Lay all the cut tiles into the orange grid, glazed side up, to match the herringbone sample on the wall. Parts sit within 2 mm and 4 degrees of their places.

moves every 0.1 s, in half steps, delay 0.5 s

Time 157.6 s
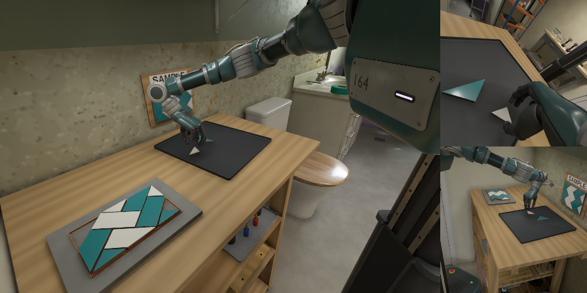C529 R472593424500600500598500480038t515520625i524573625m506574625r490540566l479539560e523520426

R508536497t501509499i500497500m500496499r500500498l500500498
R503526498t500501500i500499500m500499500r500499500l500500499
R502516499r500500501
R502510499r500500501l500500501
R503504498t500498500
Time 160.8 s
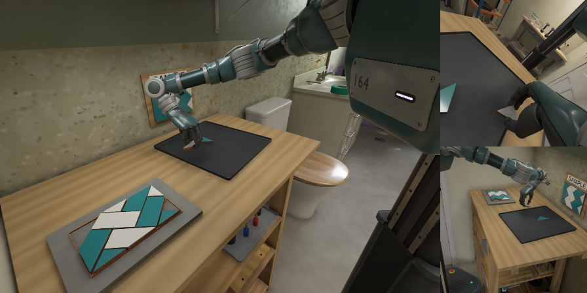C529 R471589413504600497587495451022t515528624i524566625m506565625r490541557l479540552e523521426

R496498449493540497500
R496500449494540499500
R496500449496540501500
R497498451494540499500
R497498451493540500500
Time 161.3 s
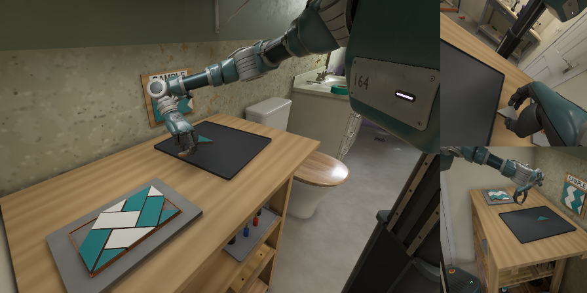C529 R470589400505600492564491424022t515528624i524566625m506565625r490543556l478542551e526523427

R499500450494540502500e528490515
R499498450494540502500
R497498451494540502500
R496498449494540502500
R498500448494540502500
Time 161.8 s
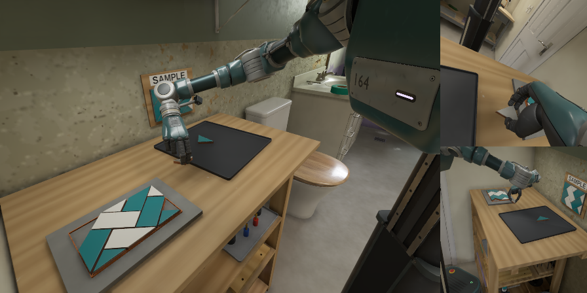C529 R469589387503599486533486407022t515528624i524566625m506565625r490543556l478542550e532524429

R499500450494540502500
R499500450495540503500
R499500450495540503500
R498500448496540505500
R498500448496540505500
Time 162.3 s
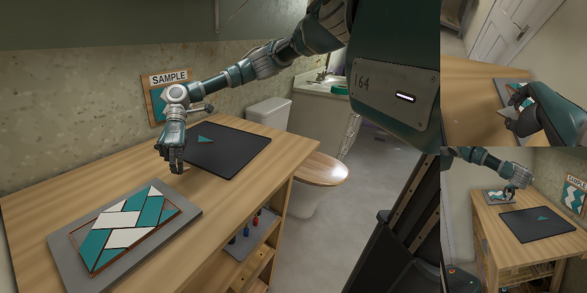C529 R467589374496598481498481402022t515528624i524566625m506565625r490543556l478542550e539522432

R499502450496540505500
R498504455495536503500
R499506457495530503500
R500512466497522502500
R502518474498518501500
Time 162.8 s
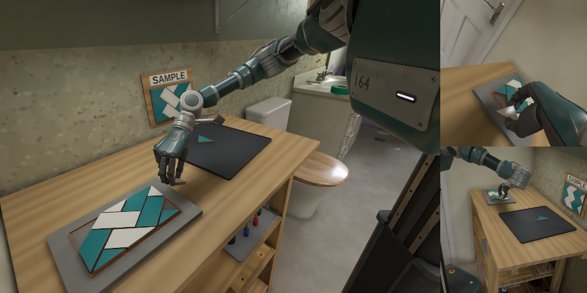C529 R466589361487597479464476410022t515528624i524566625m506565625r490543556l478542550e544521434

R501514487501512502500
hold
R500500497
hold
Rt502510498m499494498
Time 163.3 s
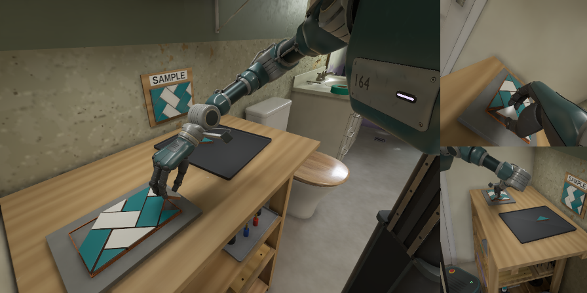C529 R465591350478596481440471425022t515528624i524566625m506565625r490543556l478542550e544525432

R502502496499502498500
R503506493498502497500
R503510493498502497500
R502510496
R503512498
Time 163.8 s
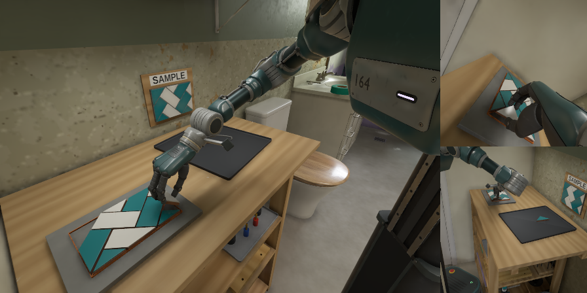C529 R465593349477596482437471428022t515528624i524566625m506565625r490543556l478542550e546529430

R503512498t500510497
R502510496
R502508496
R505504497
R508502497
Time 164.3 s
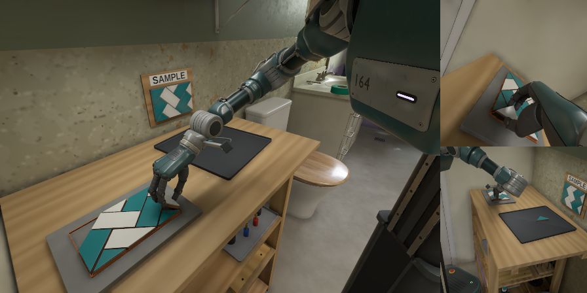C529 R465595348478596481435471429022t516528624i523566625m505565625r490543556l478542550e546531430

R508502497494498499500
R503502500489498498500
R497500502490500500500
hold
hold
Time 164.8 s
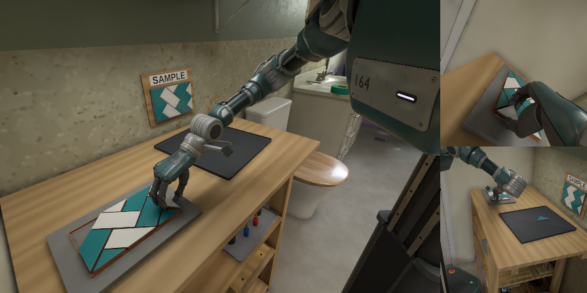C529 R465597348478596481435471429022t516528624i523566625m505565625r490543556l478542550e546532429

R503498498t499510498m501495498
hold
R505498497500498500500
R505498497500496500500
R503498498500496500500
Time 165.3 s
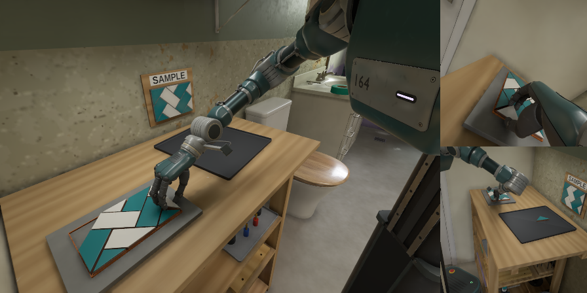C529 R465598348479595475436467431022t515528624i523565625m505565625r490543556l478542550e544529430

hold
hold
hold
hold
hold
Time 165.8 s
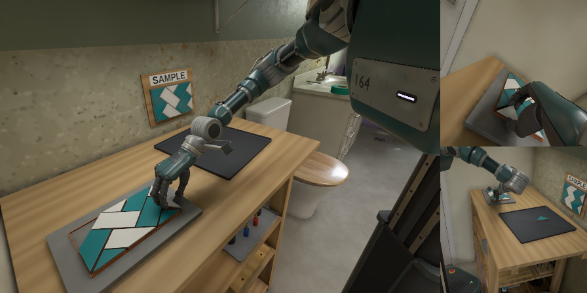C529 R465598348480595475437468430022t515528624i524565625m506565625r490543556l478542550e544528430

R505498497
hold
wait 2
Rt500505499i500497499m500497499
R505498497t500501500i500499500m500499500
Rt500499500i500501500m500501500
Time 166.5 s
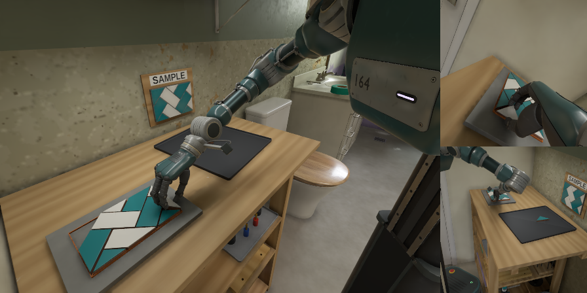C529 R465598348480595474437467429022t515528624i524566625m506565625r490543556l478542550e543527431

Rt500498500i500502500m500502500
R503496498t500498500i500502500m500502500
R503494498t500497500i500503500m500503500
R503488498t500492500i499508500m500508500r500499502l500500502
R504484499t500489500i500510500m500511500r500498506l500499503
R507474503i500508500r500499505l501498506
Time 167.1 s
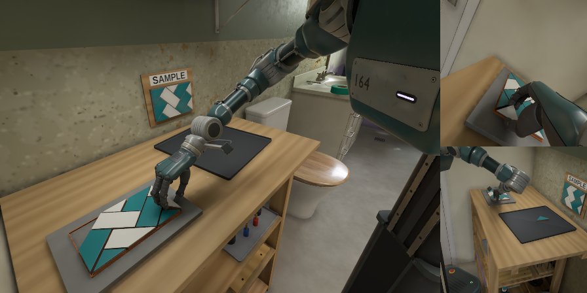C529 R466597348480595474437467429024t515527625i524567626m506567625r490543556l478542550e543527431

R510468508r500499503l500499503
R509470523502500499500m500501500r500498503l501498503
R509478540503500498500r500498504l501499503
R509486565507500495500
R512490584508500494500e531448520
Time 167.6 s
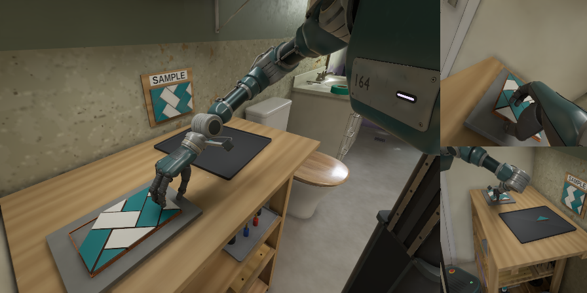C529 R466595349480595475437468429043t515518625i524576626m506576625r490541559l478541553e544526431

R514494600508500494500r500501501l500500502
R516496603508500494500r500501501
R513496606508500494500
R513496606509500491500
R514496607509500491500
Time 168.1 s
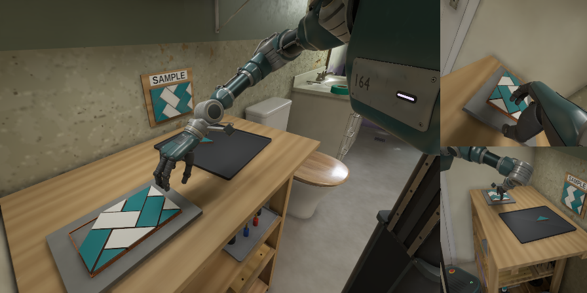C529 R468590361482596478436471428049t515515625i524579625m506579625r490539565l479539558e546515436

R514496607510500493500
R514496607508500494500
R514496607508500494500
R514498607510500493500
R514498607510500493500
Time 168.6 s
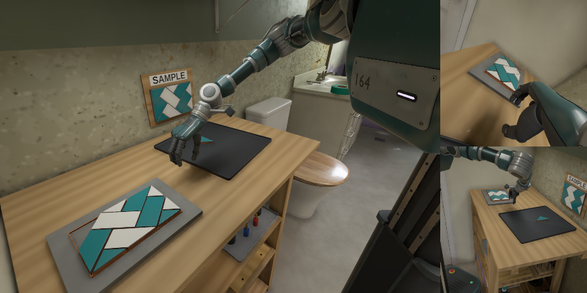C529 R472589389488598485435481427049t515515625i524579625m506579625r490540566l479539560e555504439

R514498607510500493500
R514500607510502493500
R514504597509502491500
R512510584507500493500
R509518562505500497500
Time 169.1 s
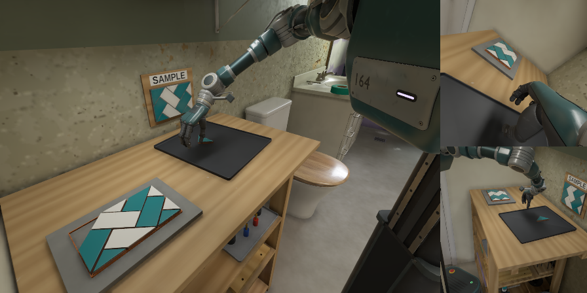C529 R475589418494599492434490426049t515515625i524579625m506579625r490540566l479539560e558496440

R507522541505500497500
R507514520
R503504505
hold
hold
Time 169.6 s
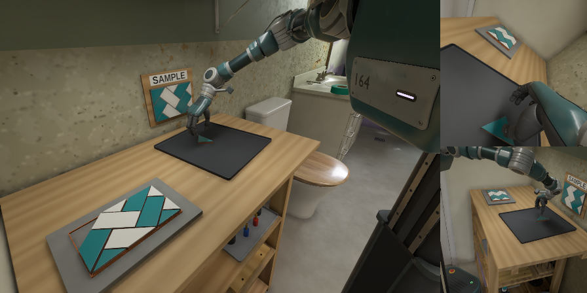C529 R478590444500600499433499426049t515515625i524579625m506579625r490540566l479539560e557499440

R502520496498500501500
R502538496
R504542495
R503528498
R503516498
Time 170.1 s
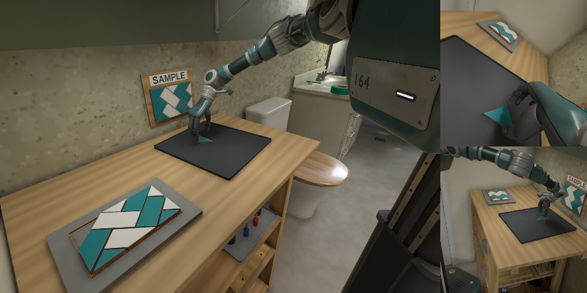C529 R479593448501600500433501426049t515515625i524579625m506579625r490540566l479539560e555503440

R502508499
hold
hold
hold
hold
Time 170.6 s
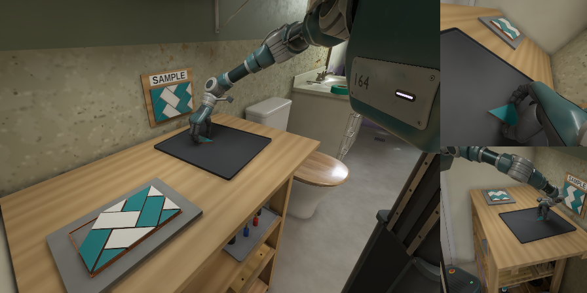C529 R479601448500600499433500426049t515515625i524579625m506579625r490540566l479539560e554509438

hold
hold
R502496499
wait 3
Rt500505500i500495500m500495500
R502500496
Rt500505500i500495500m500495500
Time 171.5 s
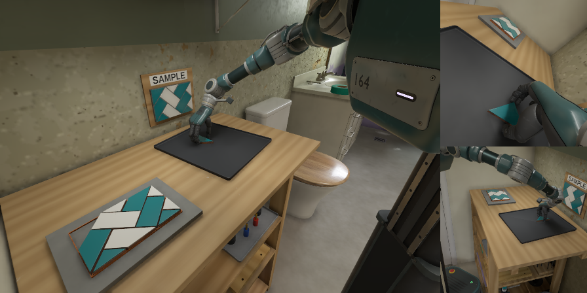C529 R479602448500600499433500425049t515515625i524579625m506579625r490540566l479539560e554510438

Rt500505500i500494500m500495500
Rt500499500i500497500m500495500
Rt500501500i500499500m500499500
Rt500506499i499498499m500499499r500500499l500500499
Rt501512498i499496499m500498499r500500497l501500497
Rt501514498i499495499m500496499
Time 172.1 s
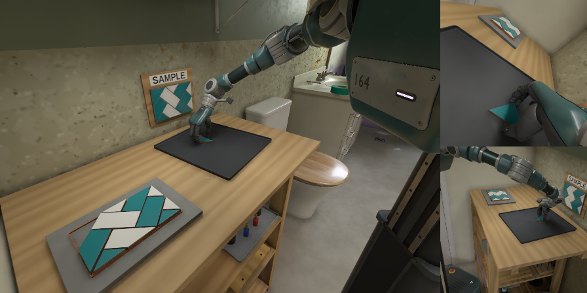C529 R478602448500600499433500426040t515519625i524574626m506574625r490540566l479539560e554510438

Rt501512498m500495499r500500497
R502494496t501512498i499493499m500493498r500500497l501500497
R503488498
R502478499r500500497
R500470497r500500497l500500498
R496462488
R488456469500504500500
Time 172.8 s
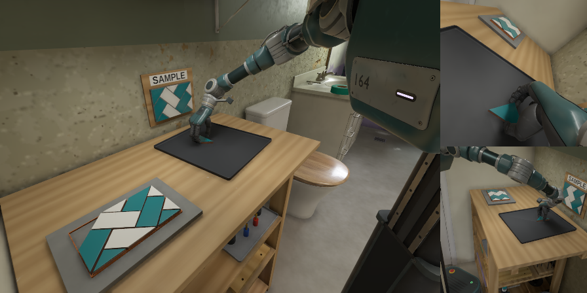C529 R478602448500600499433500426037t515521624i524573625m506573625r490540563l479539557e554510438

R477456446502510499500m500494499r499501498l500501499
R463464423503514498500
R455476407503516498500
R450488401502518499500m500494498r500501499l500501499
R448494397500520497500
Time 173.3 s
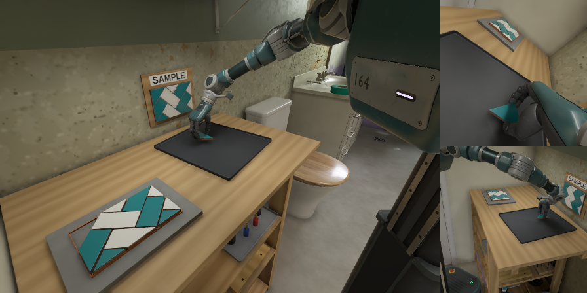C529 R478597448500600499433500426037t515520624i524572625m506572625r491540559l479539553e555506439

R449498396500520497500e471530493
R449498396502520496500r500501499l500501499
R449498396503520498500
R451500395502520496500
R451500395502520496500
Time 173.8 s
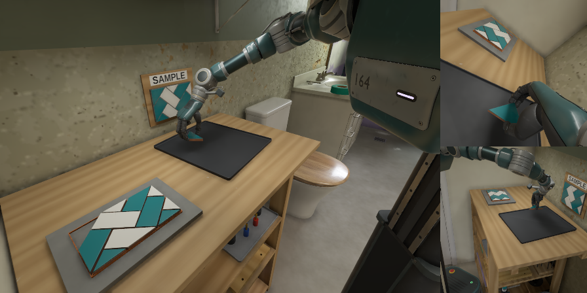C529 R468589429502600502425503434037t515520624i524572626m506572626r490541557l479540552e555501440

R449500396502520496500
R449500396502520499500
R451500398502520499500
R451498398502520496500
R451498398502520496500
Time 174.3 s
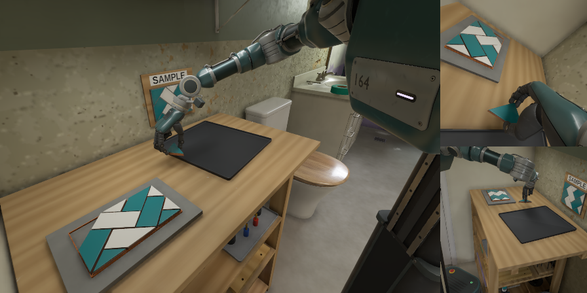C529 R455589402506600503415506448037t515520624i524572625m506572625r490542556l478542551e546511437

R449500396502520496500
R449500396502518496500
R449498396500518497500e423530422
R451500398500518497500e425522418
R451500398500520497500
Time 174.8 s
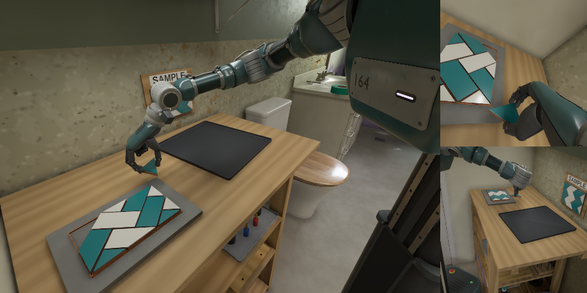C529 R441589376509600503407510464037t515520624i524572625m506572625r490542556l478542551e529526426

R454502403500518497500
R461506413500516497500
R468512430500512497500
R476516448502510499500
R485514469
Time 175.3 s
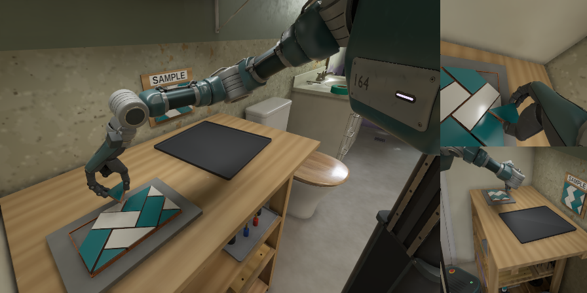C529 R428589349514599502403514480037t515520624i524572625m506572625r490542556l478542551e509536407

R497508485
hold
hold
R502498499
hold
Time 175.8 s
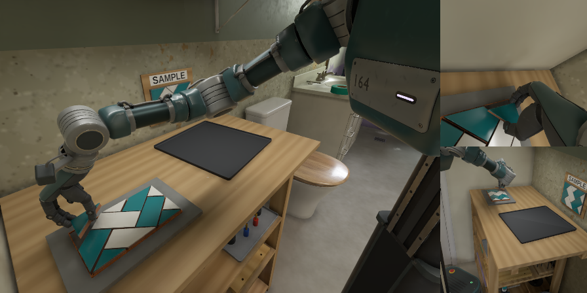C529 R417592329517599501402517494037t515520624i524572625m506572625r490542556l478542551e497539386

Rt500512498r500501500
R500498497
hold
hold
R502500499
hold
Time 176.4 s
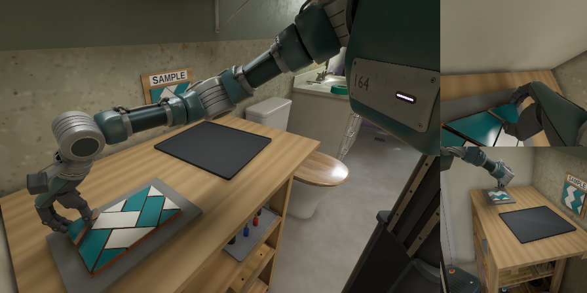C529 R417593328516599501402516494037t515520624i524572625m506572625r490542556l478542551e496540384

hold
R500502500
R500506503498498501500
R500508503500498503500
R500508503
R502510499
R503512498
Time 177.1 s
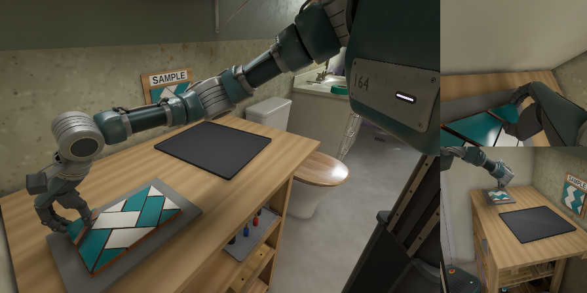C529 R416593328516599501402516494037t515520624i524572625m506572625r490543556l478542551e496539384

R503510498
R502508499
hold
R499504498
R496504498
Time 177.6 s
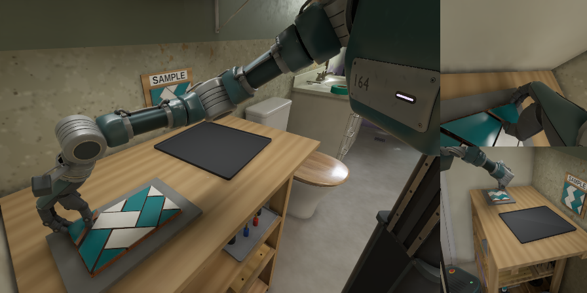C529 R416595328515599500401515493037t515520624i524572625m506572625r490543556l478542551e497540384

hold
hold
R502502499i500497499m500496499
hold
hold
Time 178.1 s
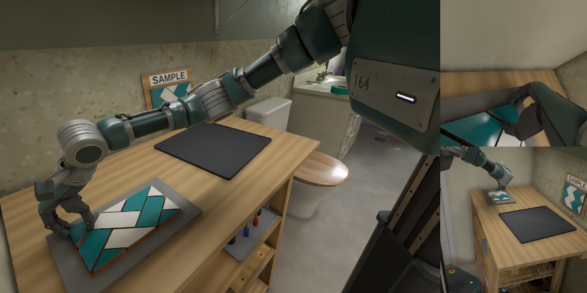C529 R415597328515599500401515493037t514520625i524571625m506572625r490543556l478542551e497541383

Rt501509499i499497500m500497500
R502500499t500503500i500499500m500499500
Rt500499500i500501500m500501500
Rt500499500i500501500m500502500
R502498499t500498500i500502500m500503500
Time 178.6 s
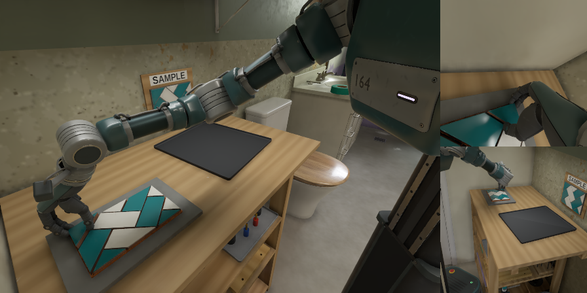C529 R415597328515599500401515493037t514519625i524571625m506571625r490543556l478542551e497541383

R502494499t500498500i500503500m500504500
R500488500t500494500i500507500m500507500r500499502l500499501
R499482498t501490499i500512500m500512500r500499504l500499504
R499474498t501488499i500515500m500514500l500499503
R500466500500498500500r500499506l501499505
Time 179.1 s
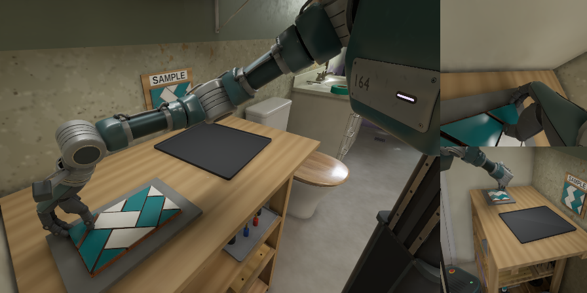C529 R415598328515599501401515493040t514517625i524572625m506571625r490543556l478542551e497541383

R511466512500494503500t500496500e503486529
R529470528500488507500r500499505l500500503
R550464550500482510500l500500502
R564452563498478514500l500500502
R565444565498476514500r500500501
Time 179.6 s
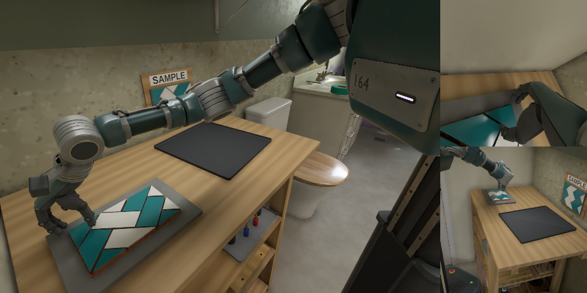C529 R414594328515599500401515493061t515508624i524584625m506584625r490542559l478540554e496540383

R560446558498476511500
R545456544499482508500
R532468531497488507500l501499501
R518484515
R507494503500498500500
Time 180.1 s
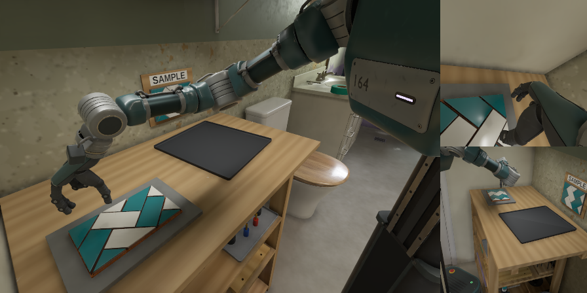C529 R423585338508600501402508481071t515504624i524590625m506589625r490540565l478540558e504537400

hold
hold
hold
hold
hold
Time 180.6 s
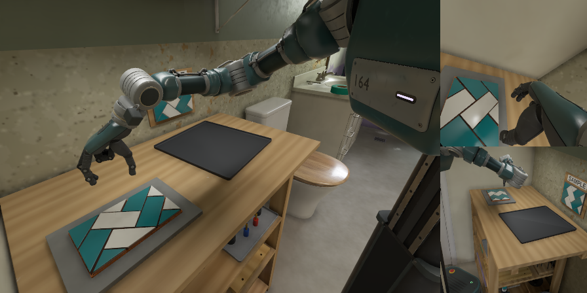C529 R433575349500600500405500468071t515504624i524590625m506589625r490540566l479539560e515532415

hold
hold
R503498498
hold
hold
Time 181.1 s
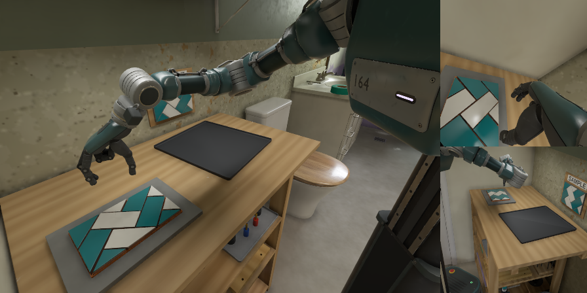C529 R433575349500600500405500468071t515504624i524590625m506589625r490540566l479539560e515532415

hold
hold
hold
hold
hold
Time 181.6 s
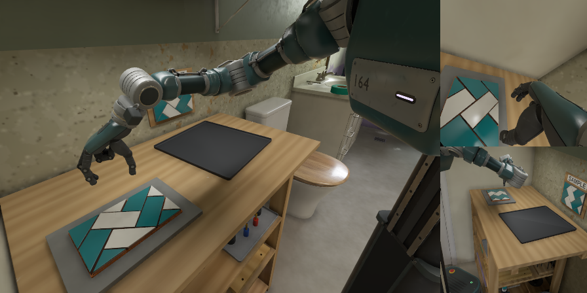C529 R433575349500600500405500468071t515504624i524590625m506589625r490540566l479539560e515532415

done
